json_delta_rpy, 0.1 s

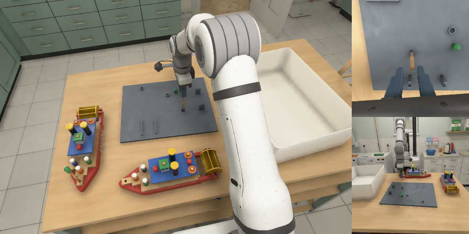R 674 40 138, 0 0 -100, 100 2 0, 23. Base. Camera 49 156 796, 60 -8 -79, -18 -98 -5

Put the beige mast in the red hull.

{"arm": {"position": {"x": 0.7, "y": 0.2, "z": -8.5}}}
